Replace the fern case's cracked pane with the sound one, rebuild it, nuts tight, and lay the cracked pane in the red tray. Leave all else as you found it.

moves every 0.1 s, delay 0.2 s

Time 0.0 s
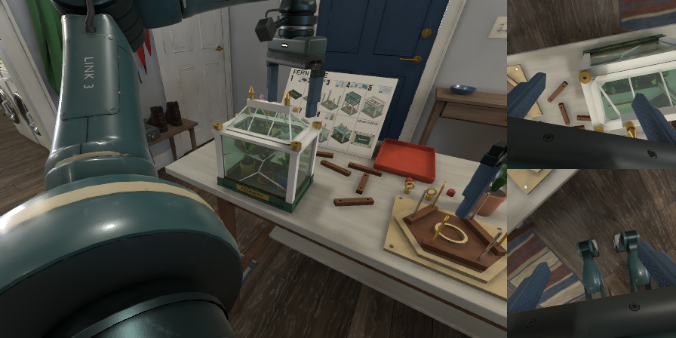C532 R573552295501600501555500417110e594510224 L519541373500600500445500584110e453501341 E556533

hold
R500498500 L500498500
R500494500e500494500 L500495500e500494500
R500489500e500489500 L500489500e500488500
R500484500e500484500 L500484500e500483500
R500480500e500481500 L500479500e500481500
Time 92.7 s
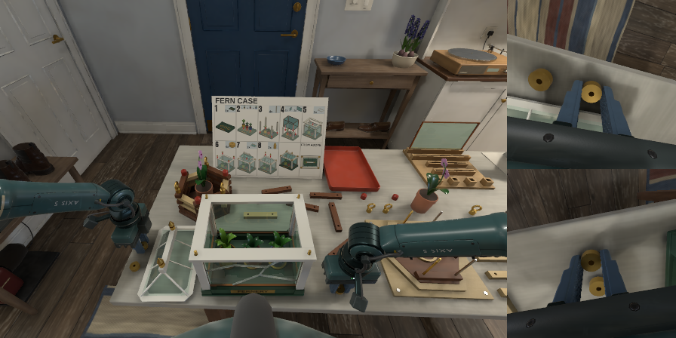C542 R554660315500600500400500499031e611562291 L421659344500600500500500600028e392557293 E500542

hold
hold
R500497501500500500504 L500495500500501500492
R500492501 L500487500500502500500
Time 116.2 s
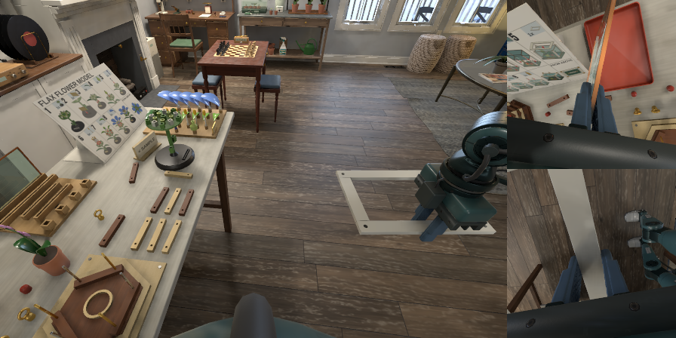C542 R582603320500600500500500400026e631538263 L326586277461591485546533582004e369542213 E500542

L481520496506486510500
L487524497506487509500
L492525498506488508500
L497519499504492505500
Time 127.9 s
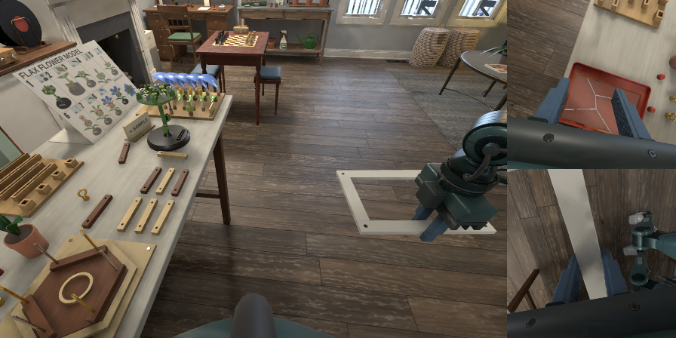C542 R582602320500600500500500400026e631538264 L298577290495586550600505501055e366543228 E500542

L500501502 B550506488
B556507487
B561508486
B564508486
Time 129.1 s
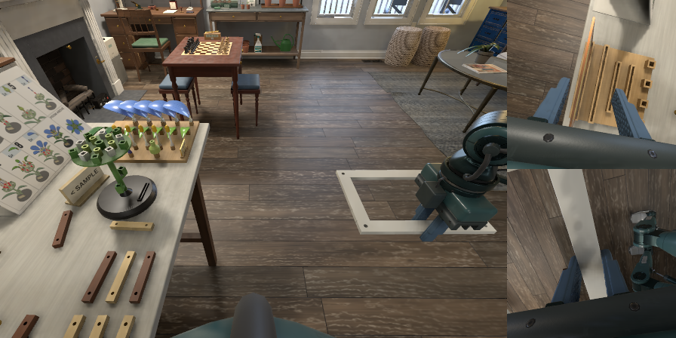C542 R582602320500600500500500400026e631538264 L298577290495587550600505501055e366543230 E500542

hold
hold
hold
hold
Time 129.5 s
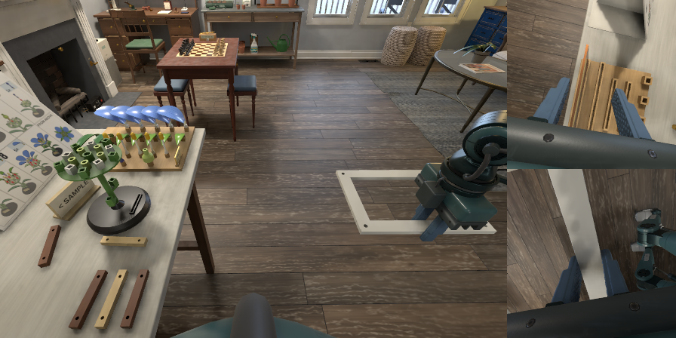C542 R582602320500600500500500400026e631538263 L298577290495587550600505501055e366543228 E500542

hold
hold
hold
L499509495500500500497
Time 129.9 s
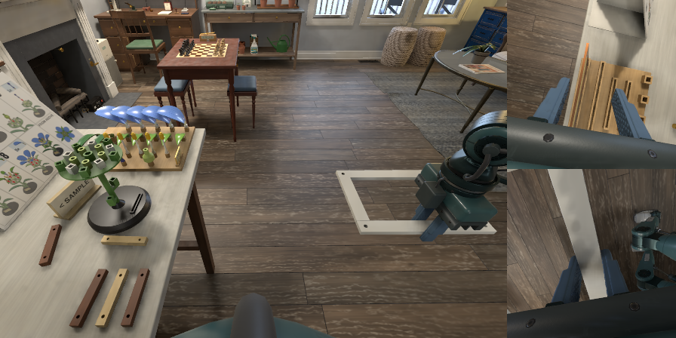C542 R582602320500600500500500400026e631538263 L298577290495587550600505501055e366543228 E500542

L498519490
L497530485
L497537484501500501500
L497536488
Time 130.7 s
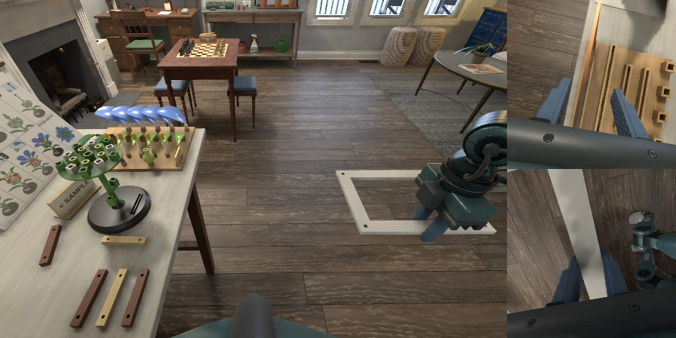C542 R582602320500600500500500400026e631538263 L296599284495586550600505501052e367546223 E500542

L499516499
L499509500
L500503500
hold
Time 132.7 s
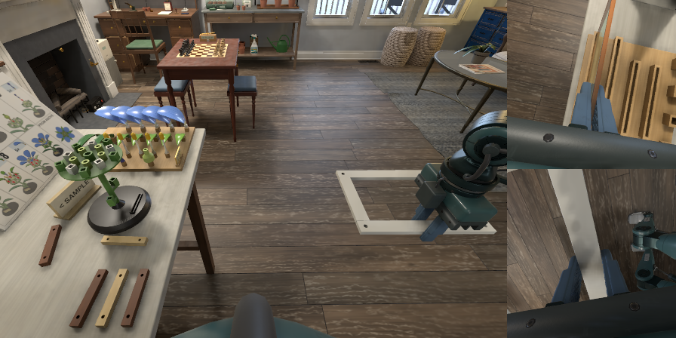C542 R582602320500600500500500400026e631538263 L296605284495586550600505501004e366547225 E500542

L500492500
L501482500
L503474500499501501500
L507471501499504501500e502500492
L523477503498507500500e504502481
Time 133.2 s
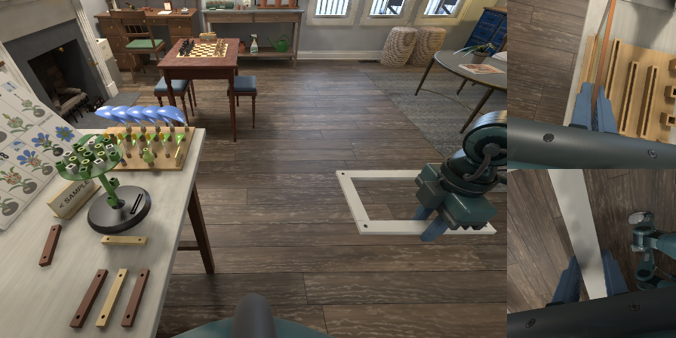C542 R582602320500600500500500400026e631538263 L296602284495586550600505501004e367546224 E500542

L540485506497510500500
L550491506496512501500
L553494508497512501500
L554496508497511500500
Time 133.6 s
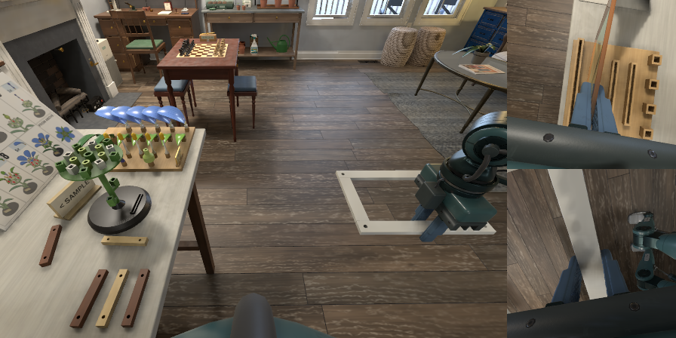C542 R582603320500600500500500400026e631538263 L306593285498589546599507491004e369546215 E500542

L554496507497512499500e506499484
L554496507497512499500e505501488
L553495508498512499500e505500489
L553495508498512500500e504497491
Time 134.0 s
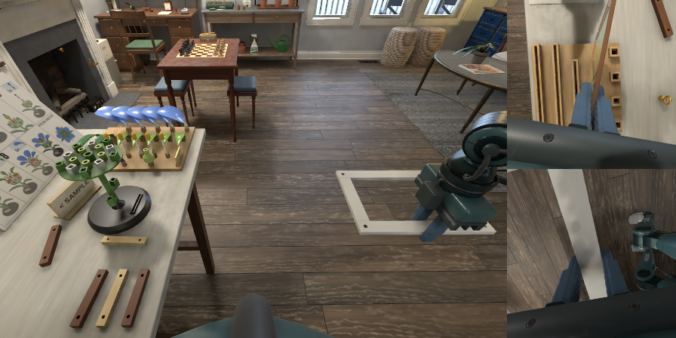C542 R582602320500600500500500400026e631538263 L332590289505591541596508471004e373544204 E500542

L554496508497512499500e502498496
L554496508497512499500e500499499
L554495508498512499500e499499501
L554495507498512498500e498499504
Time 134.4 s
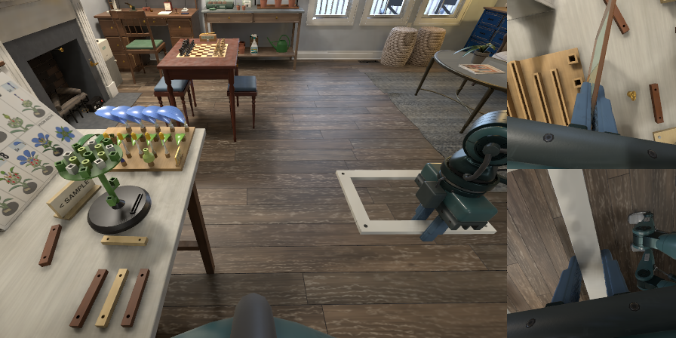C542 R582602320500600500500500400026e631538263 L355588292511593535589507455004e374543202 E500542

L554495508498512498500e495499508
L554495509499512498500e494500512
L553495508499512498500
L553495507499512498500
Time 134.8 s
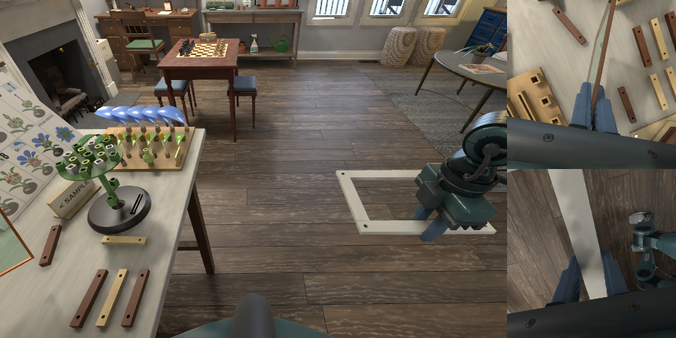C542 R582602320500600500500500400026e631538263 L379587296518594530579504439004e372543205 E500542

L553495507499512499500
L553495508499511498500
L553494508499511498500
L552494508499512498500
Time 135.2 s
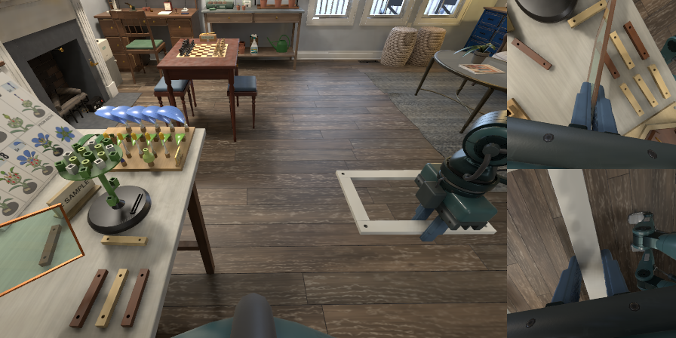C542 R582602320500600500501500400026e631538263 L402585299524594524567502426004e368542215 E500542

L552495508500512498500
L552495508500512497500
L552494508500512497500
L553494508500511497500
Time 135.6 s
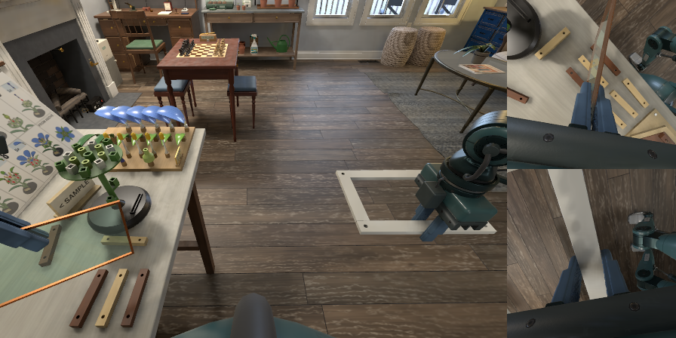C542 R582602320500600500501500400026e631538263 L426583302530593518553499415004e365542234 E500542

Re500500498 L553495508501511497500e508498556
L552495508501511497500e514496556
L552494508501511497500
L552495508501511497500
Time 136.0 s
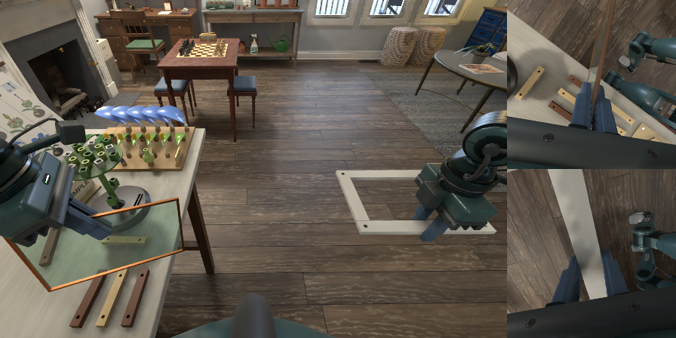C542 R582602320500600500501500400026e631538263 L446581305536592513539497408004e367542253 E500542

R500498500 L552495508502512496500
L553495508502511496500
L552494508502511496500e534498545
L550494508502510496500e534497539
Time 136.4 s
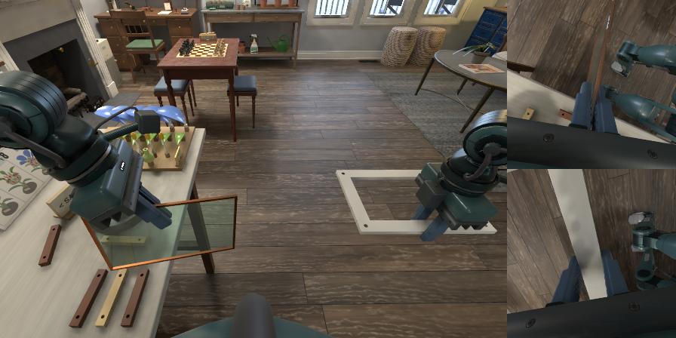C542 R582602320500600500501500400026e631538263 L469579309542590507523497403004e377541277 E500542

L546495507502510496500e534498533
L539496506502508496500e529499525
L530496505501506497500
L516497503
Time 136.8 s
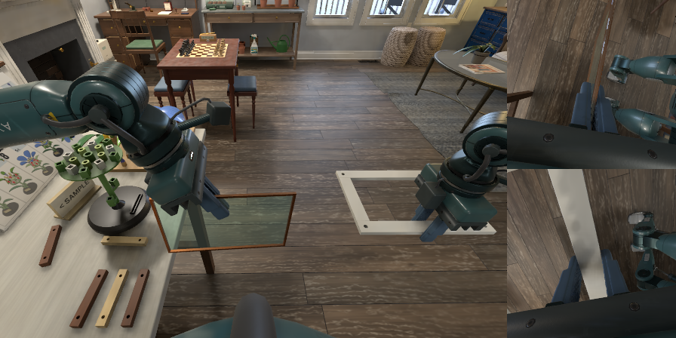C542 R582603320500600500500500400026e631539263 L492578311548588502506499400004e392541295 E500542

L505498501501501499500
hold
hold
hold
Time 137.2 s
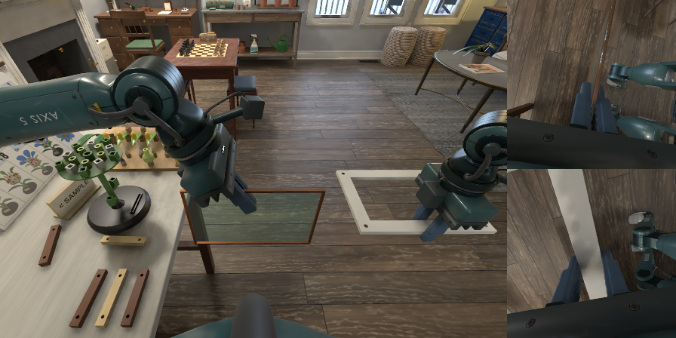C542 R582602320500600500500500400026e631538263 L500576313550587500501500400004e399540301 E500542

hold
B497500501
L499499500 B489498502
B478497505
B467495508
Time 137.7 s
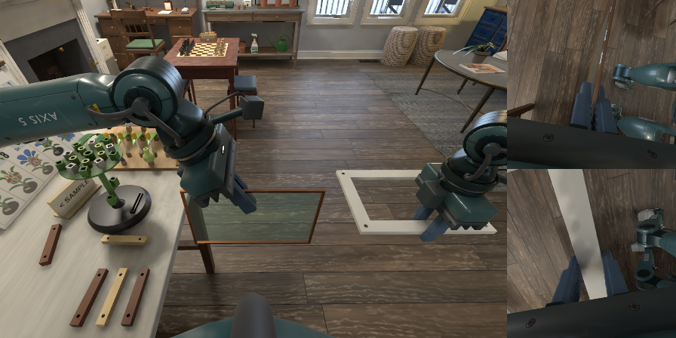C542 R582602320500600500500500400026e631538263 L500576313550587500501500400004e399540301 E500542

B457494510
B449493512
B443492513
B439490514
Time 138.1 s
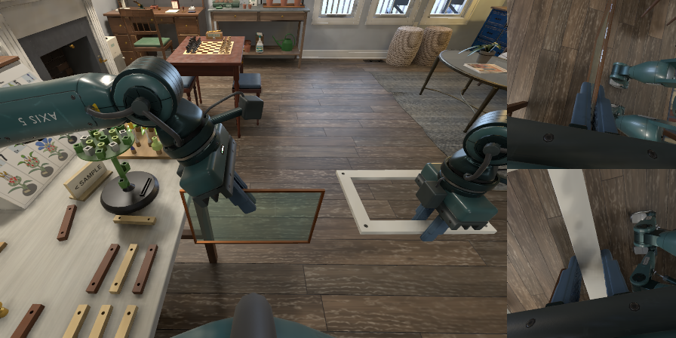C542 R582602320500600500500500400026e631538265 L500576313550587500501500400004e399540303 E500542

B436490515
B436490516
B438491515
B442491514
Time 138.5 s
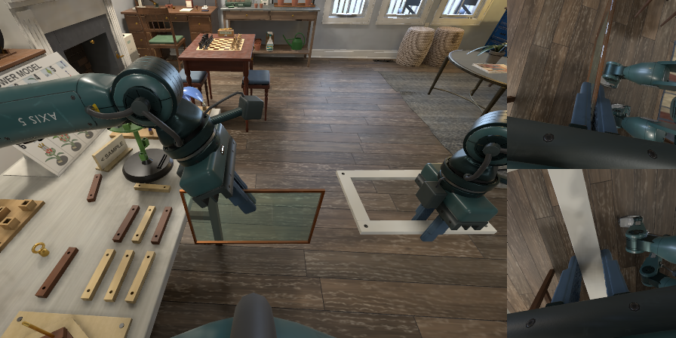C542 R582602320500600500500500400026e631538263 L500576313550587500501500400004e399540301 E500542

B447492512
B455493510
B464495508
B475497507
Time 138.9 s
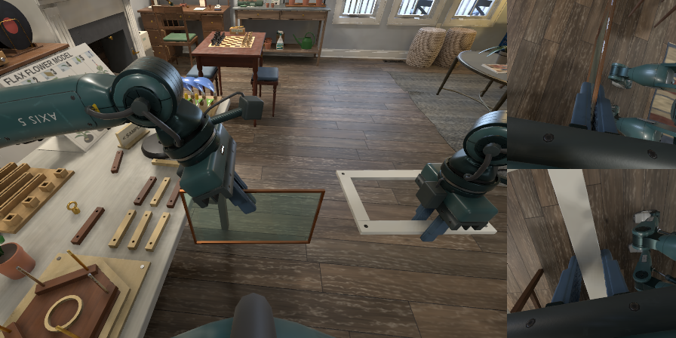C542 R582602320500600500500500400026e631538263 L500576313550587501501500400004e399540301 E500542

B486498504
hold
hold
hold
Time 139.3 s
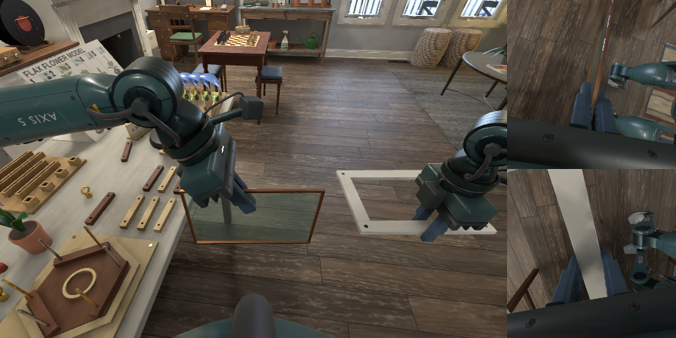C542 R582602320500600500500500400026e631538263 L500576313550587501501500400004e399540301 E500542

hold
hold
hold
hold
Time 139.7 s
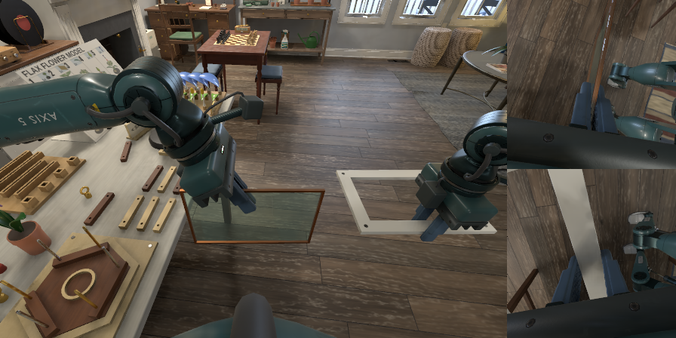C542 R582602320500600500500500400026e631538263 L500576313550587500501500400004e399540300 E500542

R500497500 L500498500
R500492500e500494500 L500493500e499494499
R500485500e500485500 L499485500e500485500
R500478500e500478500 L499478499e499478500
R500473500e500476499 L499473499e500475500
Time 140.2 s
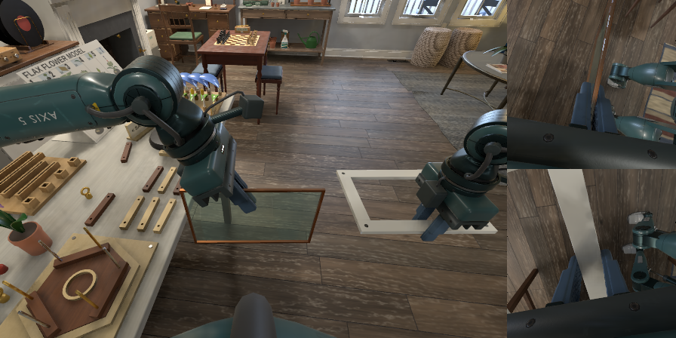C542 R582602320500600500500500400026e631540263 L500576313550587500501500400004e399541300 E500542

R500469500e500476499 L500470499e500474500
R500470500e500477499 L500471500e501475500
R499475500e500477500 L500476500e500477500
R500477500e500477500 L500477500e500477500
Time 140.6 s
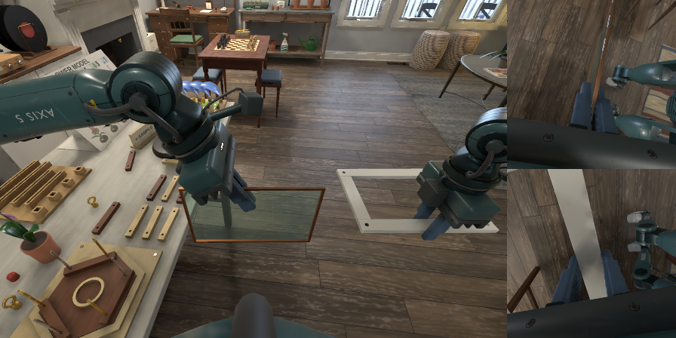C542 R582600320500600500500500400026e631538263 L500575313550587501501500400004e399540300 E500542

R500477500e500478500 L500477499e500478500
R500480500e500479500 L500481499e500479500
R500487500e500484500 L500488499e499485499
hold
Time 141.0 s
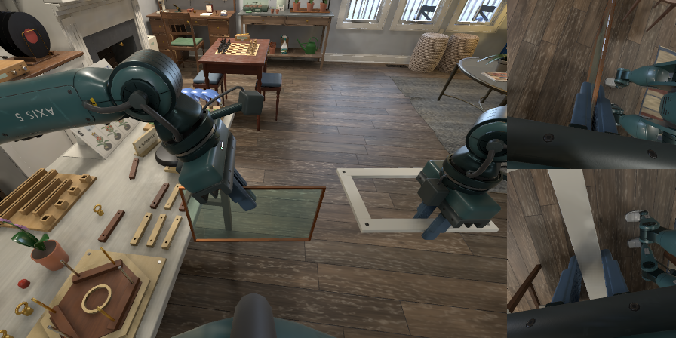C542 R582601320500600500500500400026e631538263 L500575313550587500501500400004e399540301 E500542

L499499500
hold
hold
hold
